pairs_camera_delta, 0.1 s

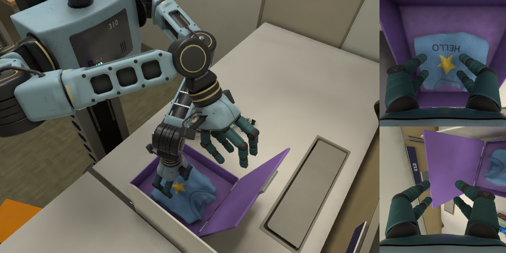R 95 57 560, 44 81 39, -64 -2 77, 45, tips 19 -31 131, 19 31 131, -19 30 131, -19 -30 131. L -50 172 833, 0 64 77, 63 -60 50, 59, tips 19 38 131, 19 -37 131, -19 -37 131, -19 37 131. Base. Camera 1563, 0 -64 -77

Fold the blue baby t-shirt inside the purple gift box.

R: position x=+0 y=+0 z=+0 grip=+1 thumb thumb_x=+0 thumb_y=+0 thumb_z=+0 index index_x=+0 index_y=+0 index_z=+0 middle middle_x=+0 middle_y=+0 middle_z=+0 ring ring_x=+0 ring_y=+0 ring_z=+0 | L: position x=-3 y=+11 z=+8 rotation rx=-0.3 ry=+0.1 rz=+0.0 grip=+1 thumb thumb_x=+0 thumb_y=-1 thumb_z=+0 index index_x=+0 index_y=+0 index_z=+0 middle middle_x=+0 middle_y=+0 middle_z=+0 ring ring_x=+0 ring_y=+0 ring_z=+0 | base forward=+0 left=+0 turn_left=+0.0
